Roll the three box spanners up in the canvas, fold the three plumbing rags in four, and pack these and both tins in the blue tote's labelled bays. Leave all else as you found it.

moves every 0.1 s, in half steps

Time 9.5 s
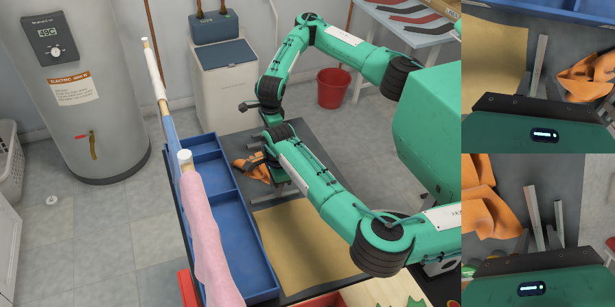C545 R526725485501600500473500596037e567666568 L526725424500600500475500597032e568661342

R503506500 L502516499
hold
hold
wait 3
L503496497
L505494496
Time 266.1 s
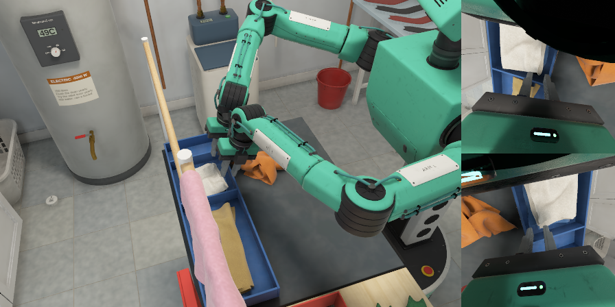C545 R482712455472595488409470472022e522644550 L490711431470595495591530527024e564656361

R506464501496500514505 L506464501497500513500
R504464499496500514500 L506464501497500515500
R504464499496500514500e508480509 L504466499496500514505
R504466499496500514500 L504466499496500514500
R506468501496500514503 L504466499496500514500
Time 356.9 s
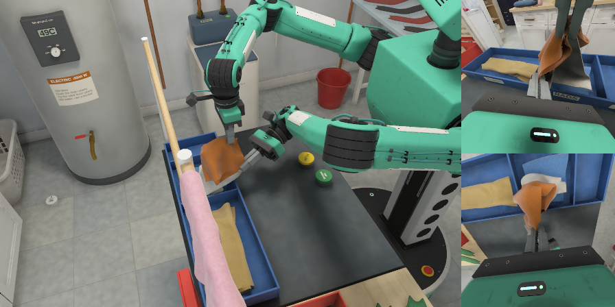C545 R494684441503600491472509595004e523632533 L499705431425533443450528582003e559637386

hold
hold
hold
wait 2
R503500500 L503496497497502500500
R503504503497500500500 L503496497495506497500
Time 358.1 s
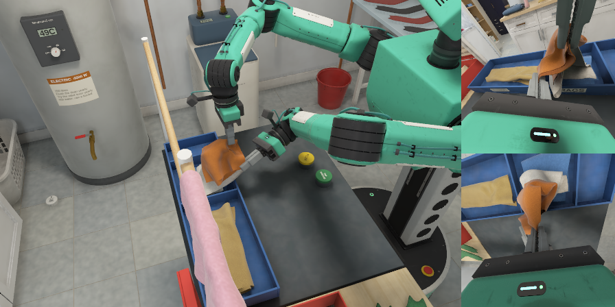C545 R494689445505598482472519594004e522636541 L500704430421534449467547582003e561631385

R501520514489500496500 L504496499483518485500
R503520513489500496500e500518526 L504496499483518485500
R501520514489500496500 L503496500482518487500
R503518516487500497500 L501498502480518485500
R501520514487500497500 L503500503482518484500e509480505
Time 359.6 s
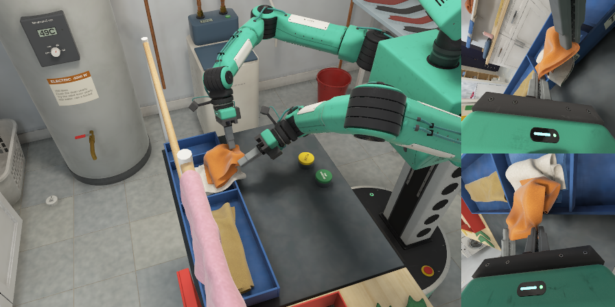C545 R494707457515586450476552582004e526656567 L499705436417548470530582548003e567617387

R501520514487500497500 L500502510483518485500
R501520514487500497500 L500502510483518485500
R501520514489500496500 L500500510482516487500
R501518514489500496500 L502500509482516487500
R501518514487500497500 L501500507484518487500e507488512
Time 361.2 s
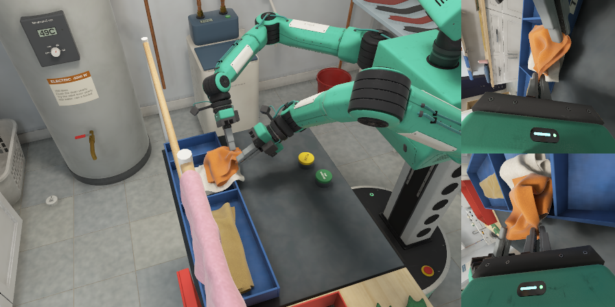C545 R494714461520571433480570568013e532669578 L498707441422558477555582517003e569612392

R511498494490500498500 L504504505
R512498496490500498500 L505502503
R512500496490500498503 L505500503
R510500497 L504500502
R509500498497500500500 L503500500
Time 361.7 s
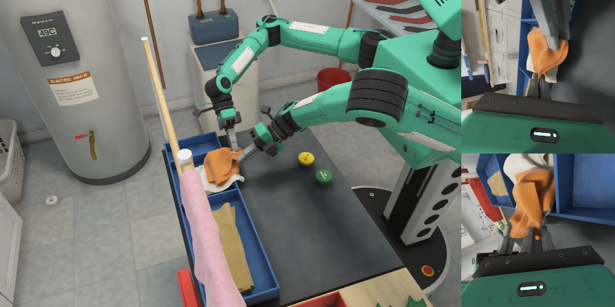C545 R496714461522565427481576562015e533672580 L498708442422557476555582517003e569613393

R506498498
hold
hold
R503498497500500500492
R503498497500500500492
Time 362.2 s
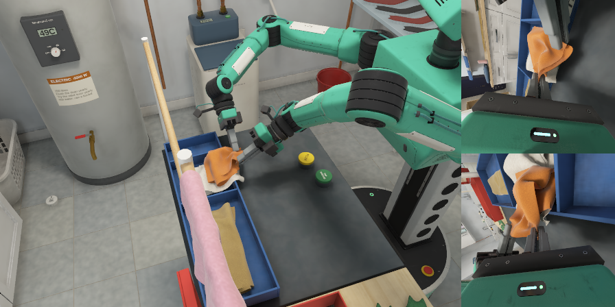C545 R497714460522564427482576562005e533672580 L498708442422557476555582517003e569613393

R503500497500500500495
hold
R504498499
L504498499
hold
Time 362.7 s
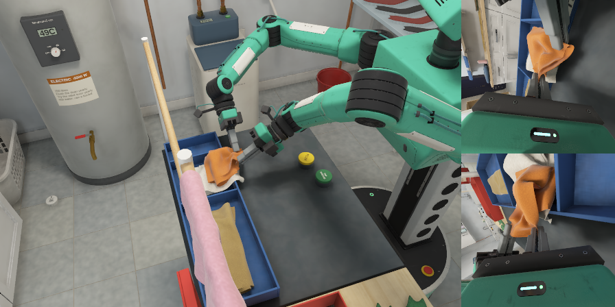C545 R497714460522564427482577562003e533672580 L499708442422558476555582517003e569613393

R502498499
L502498499
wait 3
R502494499503500500500 L503494497
R500488497504500502500 L502492496500500497500
R496480495508500504500 L499486493501500492500
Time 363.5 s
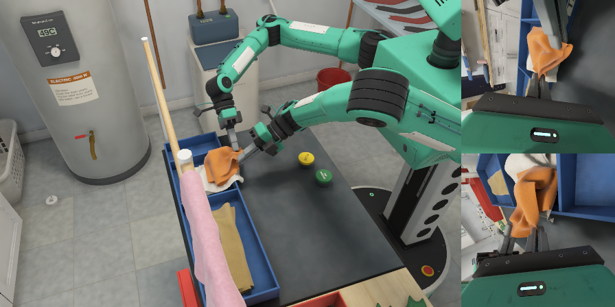C545 R497713460522565427482576563003e533671580 L499708442422558476556581517003e569612393

R496474495514498504500 L497480490504500489500
R495468494517498505500 L497476487506500488500
R495468494517500505500e487464477 L498478488503500487500e506498482
R493468495515500506500e488462479 L498476491503500487500e510490484
R495468497514500504500 L498478491504500489500e511488486
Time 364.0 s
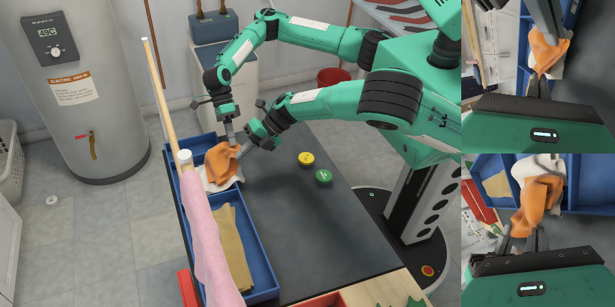C545 R494705459519576438478565573003e530663575 L497702440430568478565573520003e572609387

R496474495511500504500 L499482493504500492500
R497484497507500502500 L501488494503500495500
hold
hold
hold
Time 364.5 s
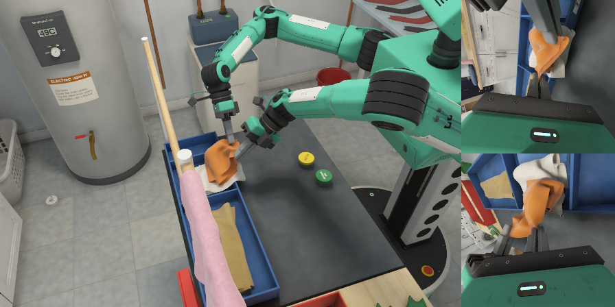C545 R494703459518578441477562575003e529660573 L497700439432571480567571521003e574608385

hold
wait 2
R502498499501500502511
hold
R504496499
hold
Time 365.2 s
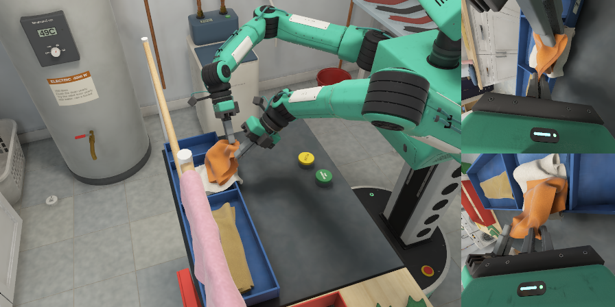C545 R494703459518579441477562575014e529659573 L497700439432571480567571521003e574608385

hold
R502498499
hold
hold
hold
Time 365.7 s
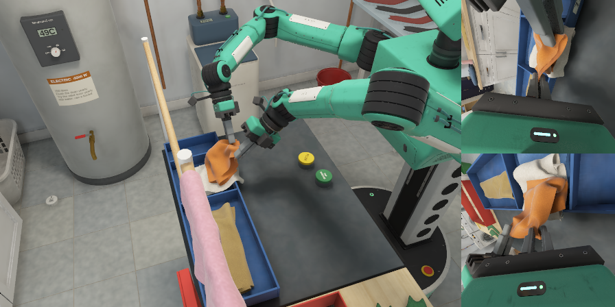C545 R494703459518579441477562575014e529659573 L497700439432571480567571521003e574608385

hold
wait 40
R503498500 L502498499502502499500
R501496504 L502496499505504496500
R500494510 L499492498509506492500
R500490516 L496488498515510490500
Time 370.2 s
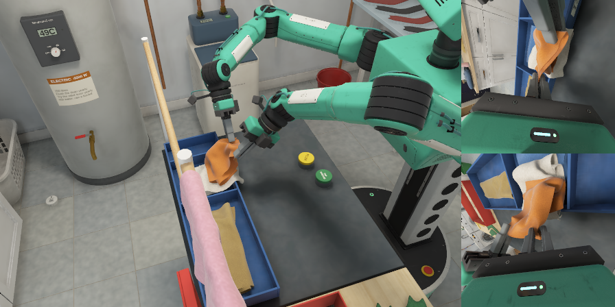C545 R493702460518579441477562575014e530659574 L496700439434574485571567522003e574608382

R502488519501500502510 L494486499521514488500
R506490521503498503500 L493484498523514487500
R508494519505492509503 L494484499519510485500
R507498515509488518500 L496488501513506484500
R509500511513484523500 L497490503511504486500e496516483
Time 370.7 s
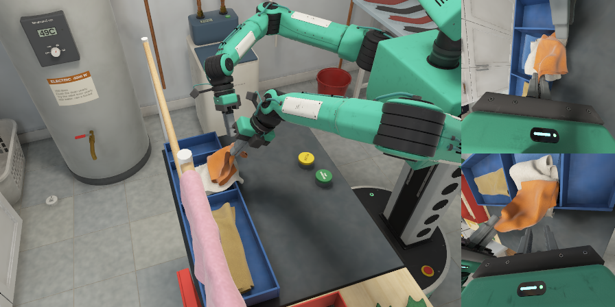C545 R494701465513583446467555577025e532658577 L494697439445583504581553525003e576612370

R510500510514482524500 L498492501511504486500
R513500510514482524500 L498490501511502486500
R513500510513482526500 L497490500511502486500
R512502511513482526503 L498490501511502486500
R512502511514482524500 L497490503511502486500
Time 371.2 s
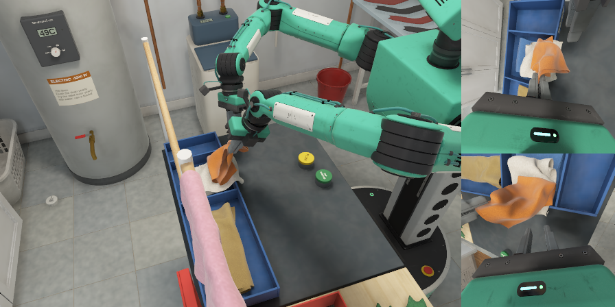C545 R497702468501591458443535575028e532654577 L493695440456589514588539528003e575617365

R513500510514482524500 L497490503511504486500
R512500508514484524500e501478494 L497488503511504486500
R512500508513484526500 L500488503511502486500
R512500506513482526500 L498488504510502487500e489522499
R514500504514482524500 L498490504510502487500e488522502
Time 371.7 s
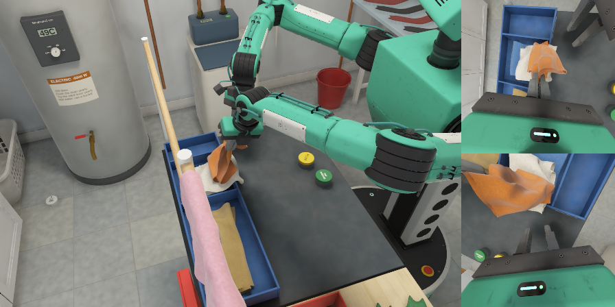C545 R500702471485594469426511567028e533650578 L492692441469592524593524529003e573624362

R513500503514482524503 L497488505510502487500e487522503
R513500500514482524500 L498488504508502488500
R513500497513484526500 L498488504504502489500
R512502496513484526500 L498488507501500492500
R513502494514482524500 L496490508501500494500
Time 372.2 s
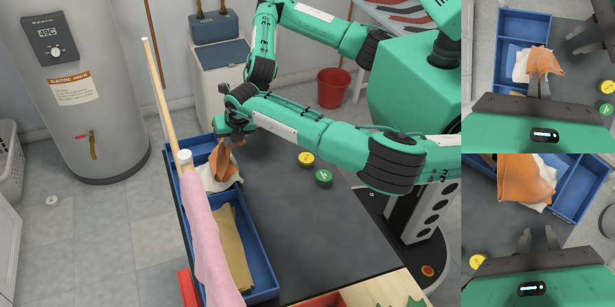C545 R502703471468592477417485554031e533646576 L490690443478593528595513529003e570627364

R512502493514482524503 L498490507501500494500
R511502488513482526500 L498488507499500493500
R513502487513482526500 L499488508499500493500
R514500489514484524500 L498490510501500494500
R513500487514484524503 L496490508501500494500
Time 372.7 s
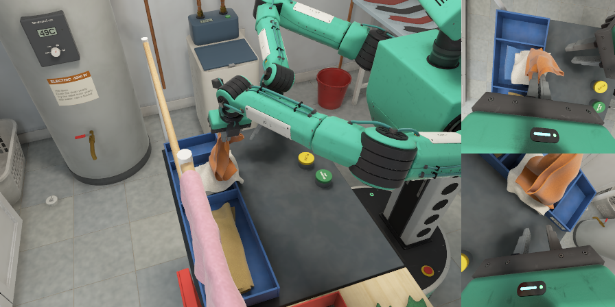C545 R505704468451585482416460537037e530644571 L489687445484595528596508529003e568628368

R511500486513482526500 L499490508499500493500
R511500488513482526500 L499488508499498493500
R511500488514482524500e490488472 L499488508501500494500
R509500485514482524503e489488468 L499490508501500494500
R508500481513482526500e489490468 L499492508499500493500
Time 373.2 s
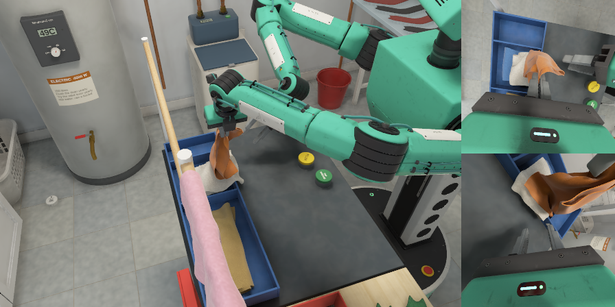C545 R507705465435574482424437517040e528641564 L488685448490595528596502529003e566628373

R506500479513484526500e486494467 L498492510498500494500
R506500479513484526500 L499490511496500495500
R506500475514482524500 L499490511496500495500
R503500472514482524500 L500492513495500497500
R499500470513484526500 L500492513493500495500
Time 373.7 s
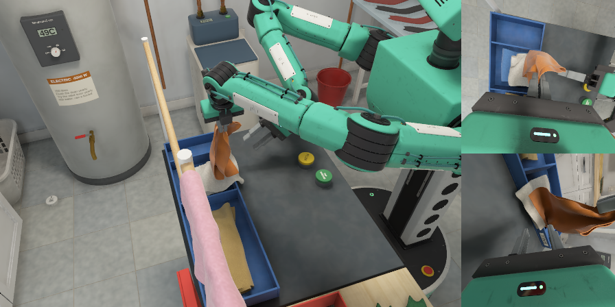C545 R508706458423560479439421497040e524640554 L487683451494597524596498529003e563628379

R499500470513484526500 L499492511493500495500
R500500474512484521500 L500494510495500497500
R501498482508490514500 L499496506
R502498490503494507500 L501496502
L503496500500500500500
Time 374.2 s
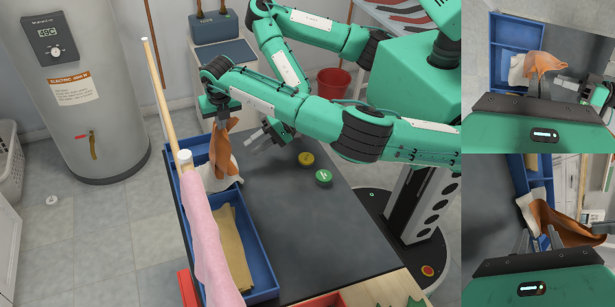C545 R507706454417550475452414486040e522640546 L486682453497598521596497529003e562628385

hold
hold
hold
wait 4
R503496500497502500500
R503492503492506499500
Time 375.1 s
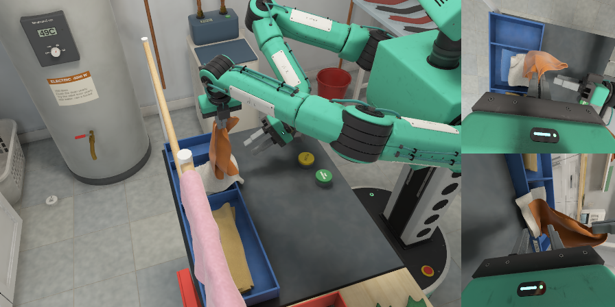C545 R507705454417550475451414488040e522640546 L486682453497598521596497529003e562628385

R503486507483512495500
R503482510475516492500e504508520
R504480512472518491500
R504478512471518493497
R503480513472518491497
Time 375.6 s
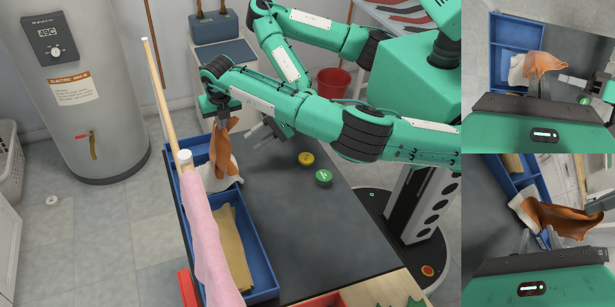C545 R508701457417550476445418515037e523642552 L486682453497598521596497529003e562628385

R502480512472518491500
R503478510472518491500
R506478511471518490500
R504478512470518491500e508508522
R504480512471518493500e505510522 Le498500507
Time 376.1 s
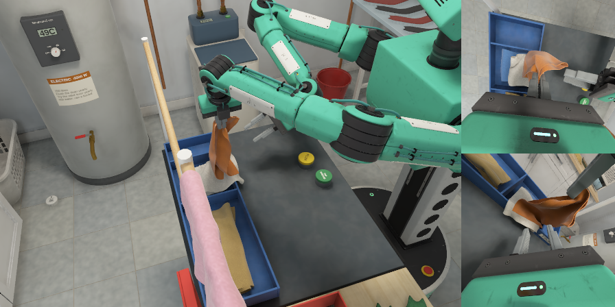C545 R508696460418551476444431545037e525646558 L486682453497598521596497529003e562628385

R503480510472518491500e505512522
R502480512472518491500
R500480510472518491500
R498480510472518491500
R498480510472518491500
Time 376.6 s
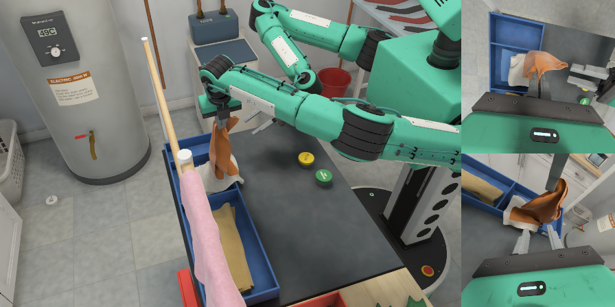C545 R508691464418552476448451570037e526649564 L486682453497598521596497529003e562628385

R496480508471518493500
R495480507471518493500
R495480507472518491500e505504516
R493480508472518491500
R491480508471518493500
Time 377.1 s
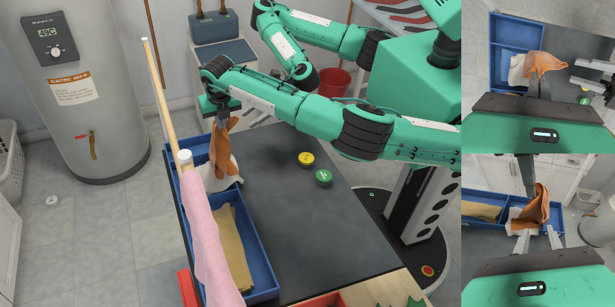C545 R505686466419553476459476588037e528652568 L486682453497598521596497529003e562628385

R489484506472518491500
R488488504472518491500
R486490501477516493500
R479496499481512495497
R469506494487508497500
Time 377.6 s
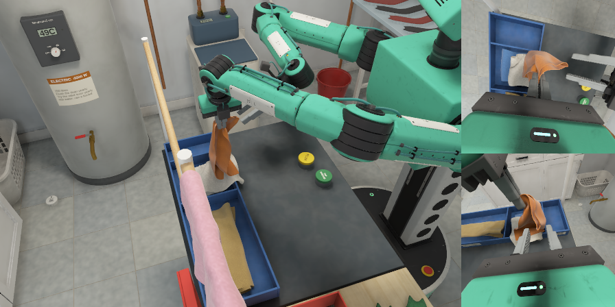C545 R500684467419553476471499596034e528656571 L486682453497598521596497529003e562628385

R464516490
R471518490e496510495
R482512494e499502498
R495502497
R500498497
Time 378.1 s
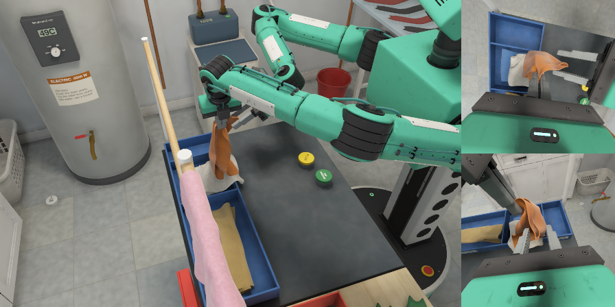C545 R494688465419553476472500596034e528658570 L486682453497598521596497529003e562628385

hold
hold
R503498497500500500466
R505498496
hold
hold
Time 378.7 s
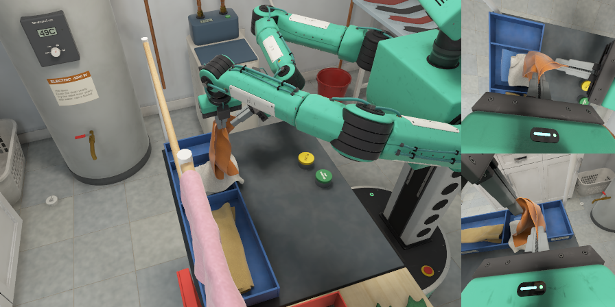C545 R494687465419553476471500596003e528658570 L486682453497598521596497529003e562627385

hold
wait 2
R502494499503494500500 L503496497
R500490497506490501500 L503494495
R499484496507482499500 L505488491500500503500
R498480494512474498500 L506484488
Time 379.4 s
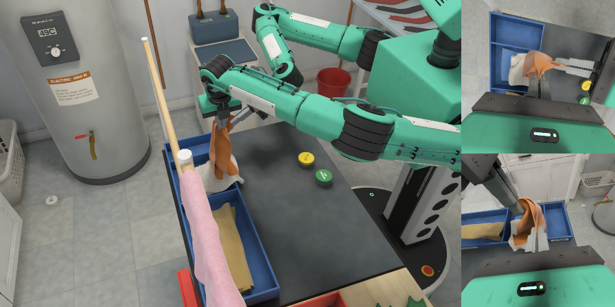C545 R494686464421554472464497593003e529657572 L486681452496598521596498529003e563627384

R498478494514470499500 L504482486499500506500
R498478494514468499500 L504482486
R497478497513468500500 L506482485499500506500
R497478497513468500500 L506482485
R499478496514470499500 L506482485500500503500
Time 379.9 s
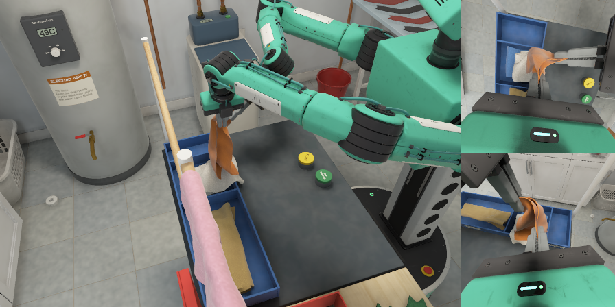C545 R493681464431559458439486578003e534653579 L487677449492598520596502529003e565624380

R499478493514470499500e510480510 L506482488500500503500
R499478493514470499500e509480508 L507482487499500506500
R498476494514470499500e507484505 L507482487499500506500
R499476493514468499500e504486502 L507480484499500506500
R498476491514468499500 L507480484499500506500
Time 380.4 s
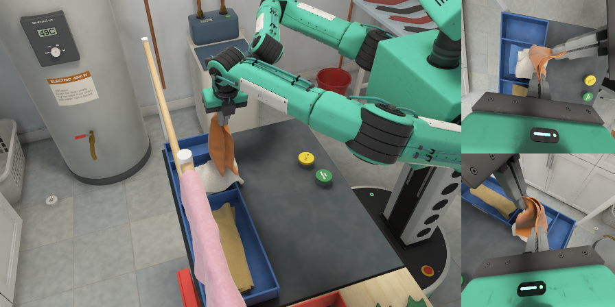C545 R492675462445566449420477556003e536648581 L488672446488597520596506529003e568621377

R498476491514468499500 L507480484499500506500e512482493
R498474488514468499500 L509480485497500505500e513482494
R498472488513470500500 L510476484495500507500
R500470487513470500500 L510478484495500507500
R499472486514470499500 L511476481496500508500
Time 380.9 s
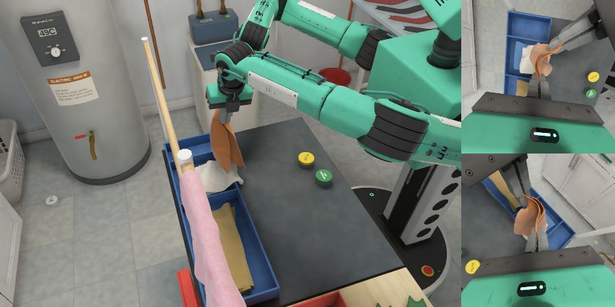C545 R491668460461573444408473528003e535645579 L490667442483597517595512529003e572616374

R497472484514470499500 L511476481496500508500
R497472484514468499500 L512476483495498507500
R499470486514468499500 L512476483495498507500
R499470486514470499500 L512476483496500508500
R499470486513470500500e486480460 L512476480496500508500
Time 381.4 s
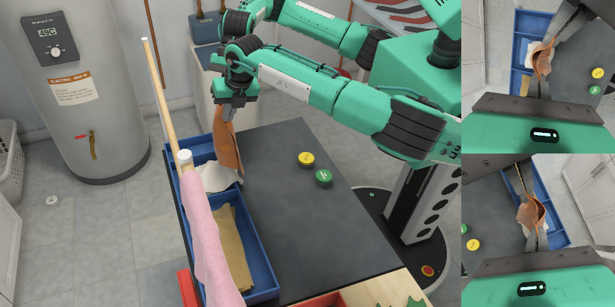C545 R489661456478581446404472497003e531642570 L492661437476596513594520529003e576612370

R499470486514470499500 L513474482495500507500
R500472487513472500500 L512476483495500507500e516482495
R500478490511478501500 L510482487497500505500
R499486493508486501500 L507488492498500504500
L505494496
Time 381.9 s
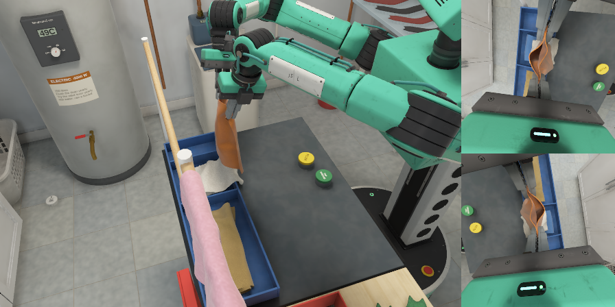C545 R489655453490587451407474473003e528637561 L494656434471595510593526528003e580607368

R502496499500498500500
R503498500
hold
hold
hold
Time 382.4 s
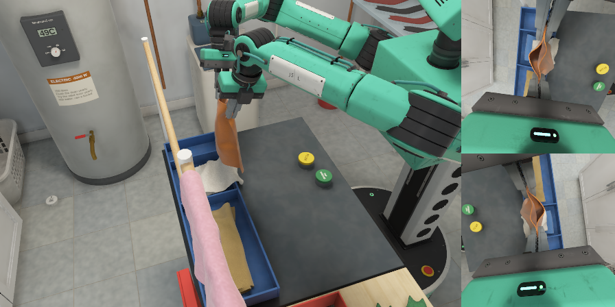C545 R488655453490587451407474472003e528637561 L494656434471595510593526528003e581607368

hold
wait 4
R511498494 L511500494498500501500
R521500488500500503500 L523500487500500503500
R539500479499500506500 L540500476499500506500
R553500470499500506500 L553500467498500507500
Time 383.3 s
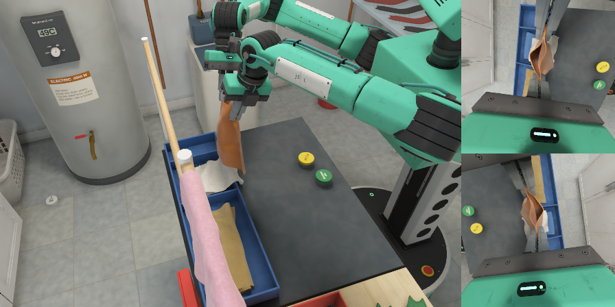C545 R492656451489586451408472473003e528637561 L498657431469595509592528528003e584606363

R559500465498498507500 L559502465498500507500
R560502467498498507500 L559502465499500506500e543490455
R560504467498500507500 L560504467498500504500e547488457
R560502467499500506500 L562504465497500505500
R560502467497500505500e499484483 L562504465498500507500
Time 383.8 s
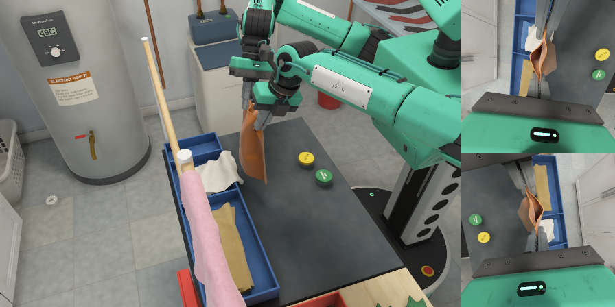C545 R508657442484585450410466473003e528634559 L514658422463593507590534527003e597603350

R559504468497500505500e501482482 L559504465498500507500
R559504468499498506500 L559504468498500504500
R560506469499498506500 L560506467498500504500
R560508469498500504500 L560508467
R562510468 L562510468500500503500e549506465
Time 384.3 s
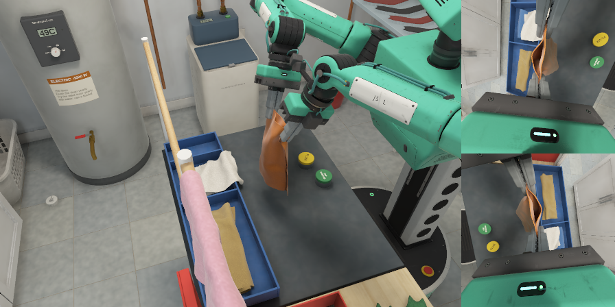C545 R523659434480583448411462473003e528630553 L529660413459591506588538527003e611604338

R562510468500500503500 L561510471498500501500
R561510471 L561510471498500501500
R561510471500500503500 L560512469498500501500
R561510471e501478460 L560512469500500503500
R561510471498498504500e503476459 L560512469500500503500
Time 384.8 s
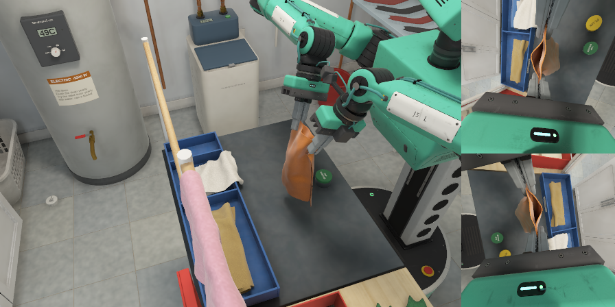C545 R539662426478583448412460474003e528624543 L545663405457590506587541527003e625608328

R561512471e502480458 L561512471498500501500
R557518469 L556516470497500503500
R547526470498500501500 L547526470
R526540471 L526540471e528530475
R501550476498500501500 L501550476
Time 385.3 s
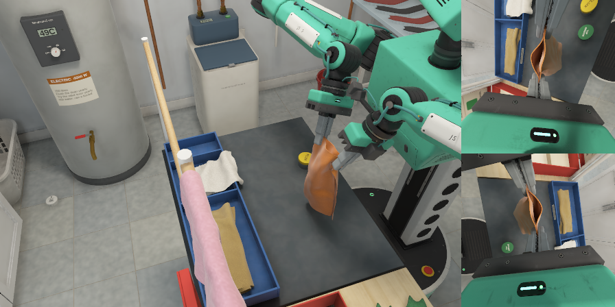C545 R552669417477582447413458474003e527621531 L558670397455589505587542526003e637616320

R474548480500500503500 L474548480
R456542484 L455540482500500503500
R447534486500500503500 L446532484498500504500
R445530486498500504500e490526500 L445528486498498504500e467506504
R446532487 L447530486e467504506
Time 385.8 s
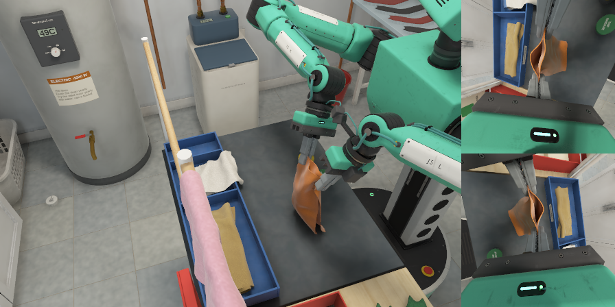C545 R541680411475581447414457474003e524629528 L547681391454589504586544526003e631620319

R447536489498500504500 L449536487498500504500e463512505
R449540487 L449540487e463516502
R452544488498500504500 L450542486501500504500e465514505
R454544488 L453542486501500504500e467516504
R457542488 L457540488
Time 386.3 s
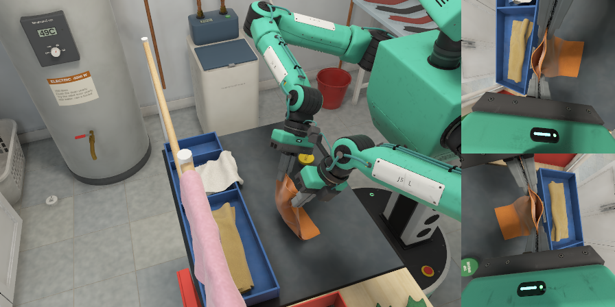C545 R527691407473580446415454474003e521637527 L533693387452588504585546526003e622624320

R468532492500500503500 L468530492
R480518498 L480518498498500501500
R493506501 L493506501
hold
hold
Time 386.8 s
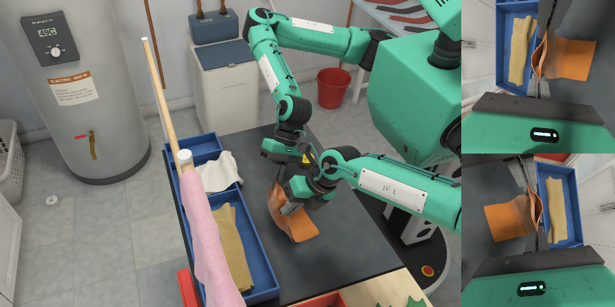C545 R522696406473580446415453474003e520641526 L528698386451587503585546526003e618626320

hold
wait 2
R501498504 L501498504
hold
L500498503500500503500
L501498502
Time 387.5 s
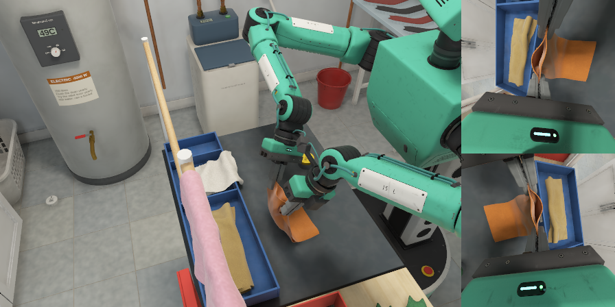C545 R522696406473580446415453474003e520641527 L527698386451587503585547526003e618626320

L503498503500500500500
R498500501 L501500502
R496504501 L497504500
R490512498498498501500 L490512498498498501500
R482520494500496503500 L483520495500496503500
